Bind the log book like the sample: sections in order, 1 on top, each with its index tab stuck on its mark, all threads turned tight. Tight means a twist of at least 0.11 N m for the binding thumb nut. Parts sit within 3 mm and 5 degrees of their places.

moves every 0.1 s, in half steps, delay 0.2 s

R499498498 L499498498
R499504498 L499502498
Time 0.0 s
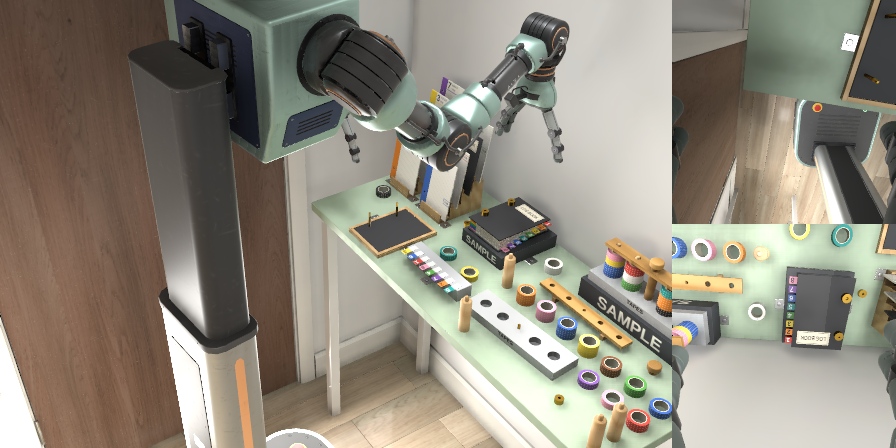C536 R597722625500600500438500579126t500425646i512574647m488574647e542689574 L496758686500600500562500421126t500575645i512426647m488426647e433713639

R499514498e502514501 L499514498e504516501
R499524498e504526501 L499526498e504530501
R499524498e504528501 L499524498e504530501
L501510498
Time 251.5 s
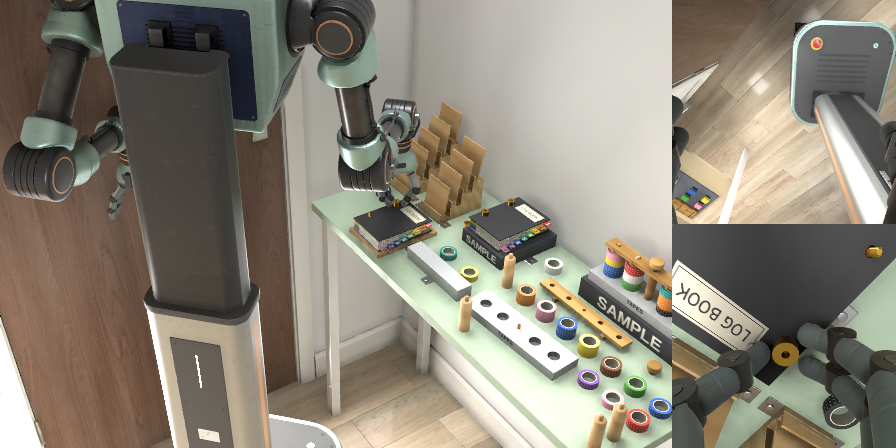C536 R533789673500600500404500529018t500482645i512517647m488517646e511718597 L389770631499600499596501473126t500575645i512426647m488426647e369694557

R498498499498386499500
R498498499500390500500
R498500499500404500500
R498500499500424500500
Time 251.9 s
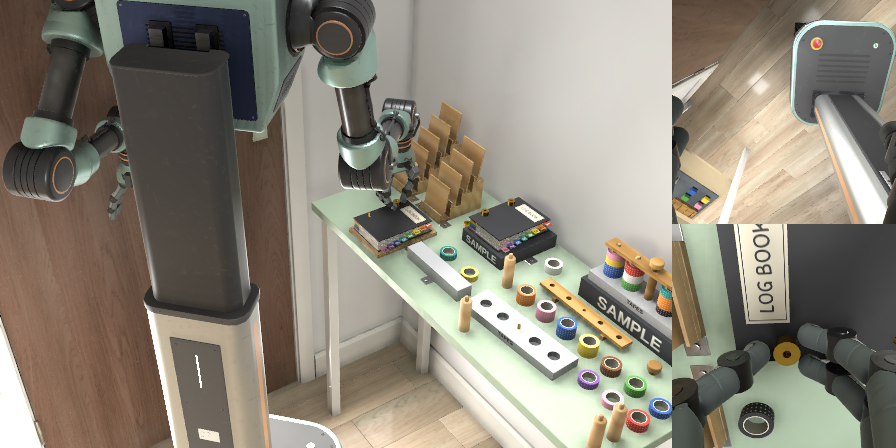C536 R533789673501600500420500440018t500482645i512517647m488517646e511718598 L389770631499600499596501473126t500575645i512426647m488426647e369694557

R498498499500458500500
R500498500500486500500
hold
hold
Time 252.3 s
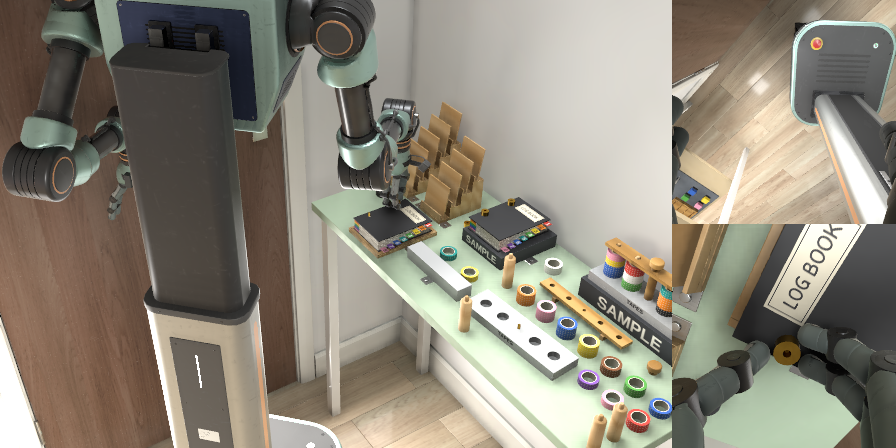C536 R533789673501600500455500411018t500482645i512517647m488517646e511718598 L389770631499600499596501473126t500575645i512426647m488426647e369694557

Rt500504500i500495500m500496500
Rt500505500m500495500
R499498498500502500500t500505500i500494500
R499498498500506500500t500505500i500498500m500495500
R500498500500512500500t500503499i500497499m500499500
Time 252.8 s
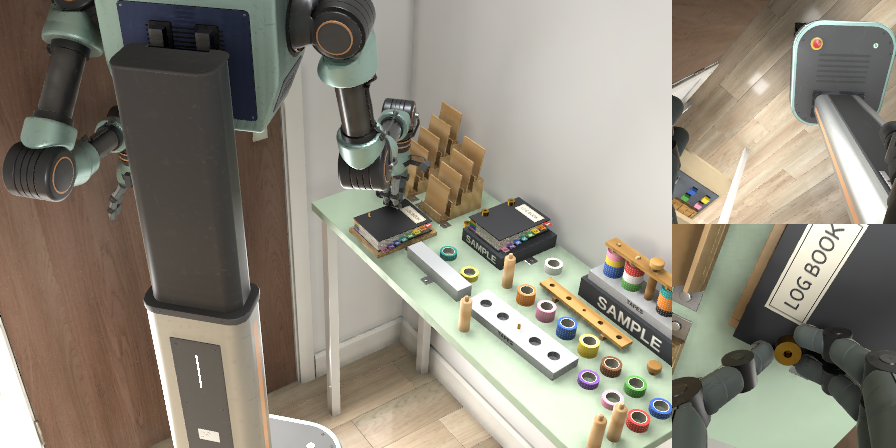C536 R533790674501600500455500411012t500485645i512514647m488514647e511718598 L389770631499600499596501473126t500575645i512426647m488426647e369694557

R500500500500522500500t500507497i500494497m500496498
R501500498500546500500t500512494i500489495m500493496
R501498496500570500500m500492496
R501498496500594500500t500512495i500489496
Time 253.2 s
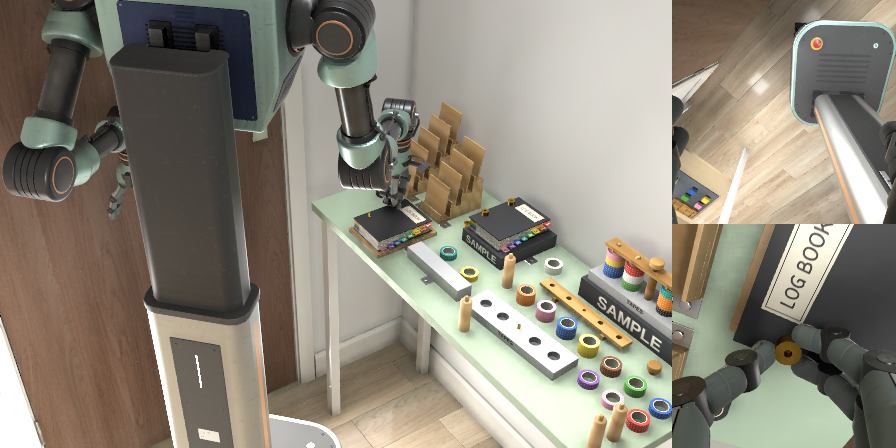C536 R533790674500600500444500417008t500487645i512513647m488511646e511718598 L389770631499600499596501473126t500575645i512426647m488426647e369694557

R499498496500610500500m500493498
R499498496502618501500
R499498496502618499500
R497498497500618500500
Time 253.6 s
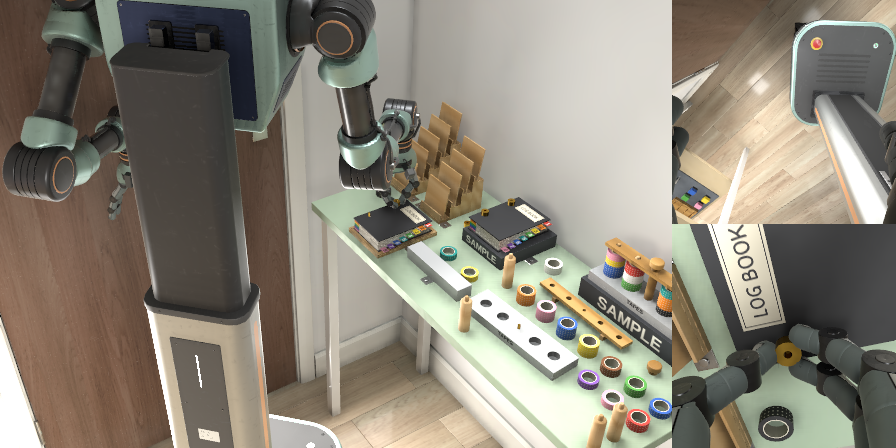C536 R533790673500600500403500474006t500488645i512512646m488510645e512718598 L389770632499600499596501473126t500575645i512426647m488426647e369694557

R497498497500618500500
R497498497500618500500
R497498497500620500500
R496498499500620500500
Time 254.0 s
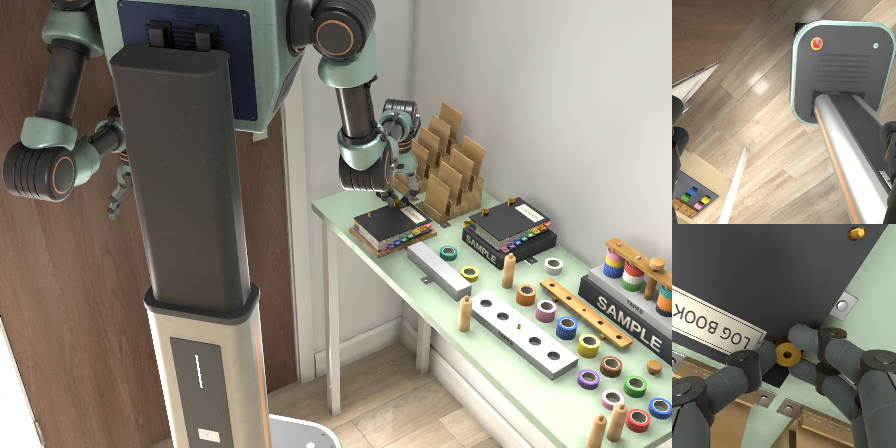C536 R533790673500600500417500556006t500487645i512511646m488510646e512718598 L389770631499600499596501473126t500575645i512426647m488426647e369694557

R496498499500620500500
R496498499502620499500
R496498499502620499500
R496498501500618500500
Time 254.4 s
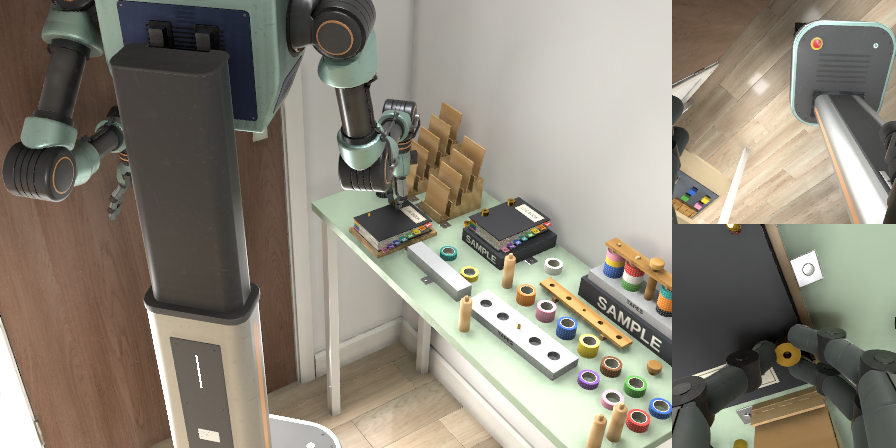C536 R533790672500600499490501599006t500487645i512511646m488510646e511718597 L389770631499600499596501473126t500575645i512426647m488426647e369694557

R496498501500620500500
R498498501500620500500
R498498501502618501500
R498498501501618498500
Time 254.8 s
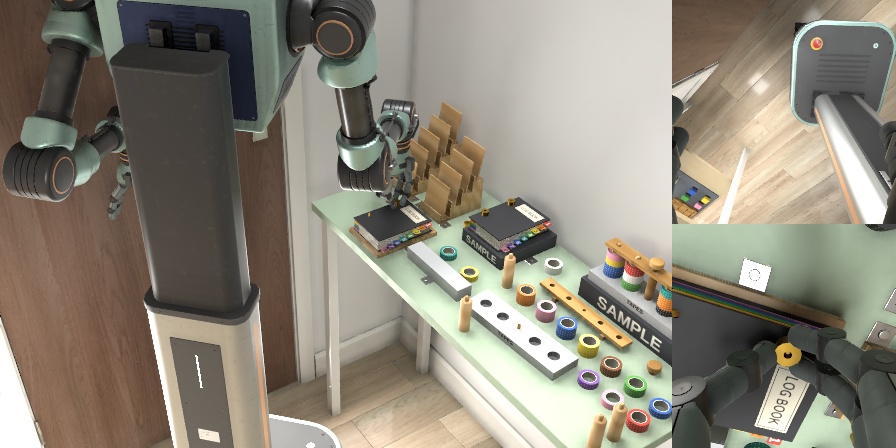C536 R532790672500600499570500572006t500488645i512511646m488511646e511718597 L389770631499600499596501473126t500575645i512426647m488426647e369694557

R498498501501620498500
R499498502500618500500
R499500502502618501500
R499500502501620498500
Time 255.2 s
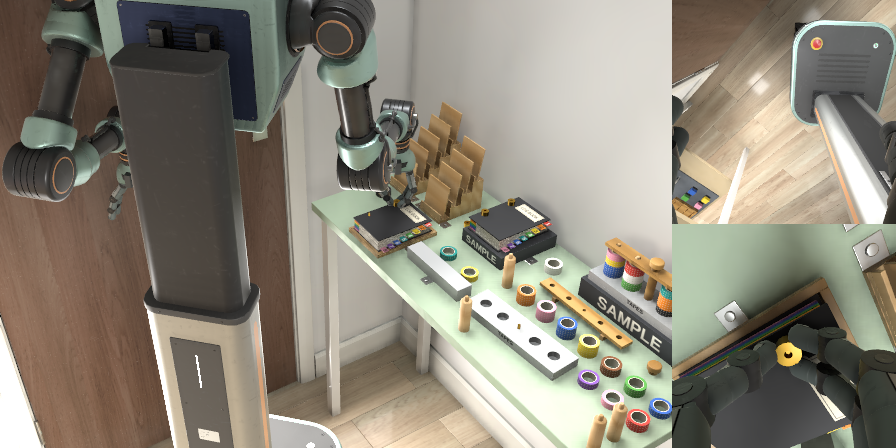C536 R532790673500600500600500494006t500488645i512511646m488511646e511718598 L389770631499600499596501473126t500575645i512426647m488426647e369694557

R500498500501618498500
R502498501500620500500
R502498501500616500500
R500498500500598500500
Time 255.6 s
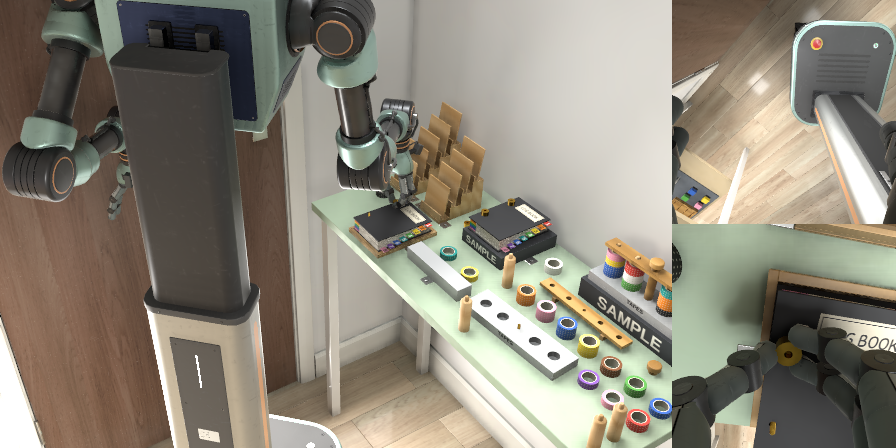C536 R532790673501600500560500420006t500488645i512511646m488511646e511718598 L389770631499600499596501473126t500575645i512426647m488426647e369694557

R501498498500574500500
R501498498500542500500
hold
hold
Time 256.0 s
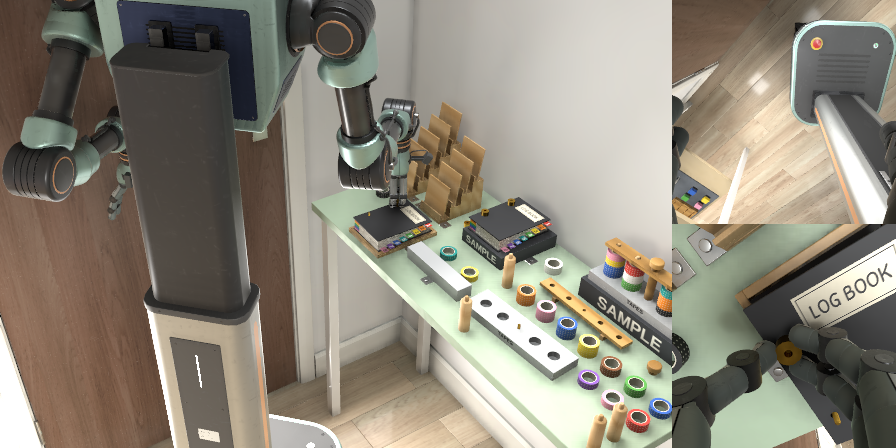C536 R533790674500600500504500400006t500488645i512512646m488511646e511718598 L389770631499600499596501473126t500575645i512426647m488426647e369694557

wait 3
R499500498
hold
hold
R499500498500498500500t500507497i500495498m500497498
R499498498500494500500t500501500i500499500m500500501
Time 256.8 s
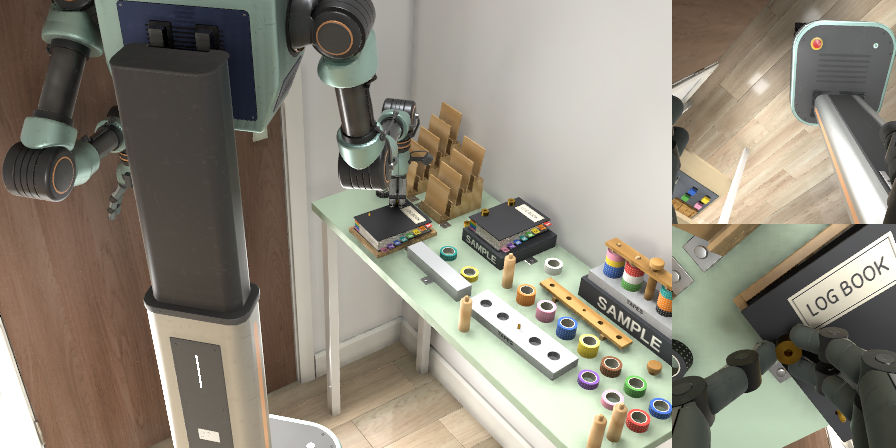C536 R533790674500600500498500400007t500487645i512512647m488510646e511718598 L389770631499600499596501473126t500575645i512426647m488426647e369694557

R499498498500480500500t500498500i500502500m500502500
R499498498500462500500t500497500i500503500m500503500
R499498498500432500500t500496500i500504500m500504500
R496498499500404500500t500497500i500504500m500504500
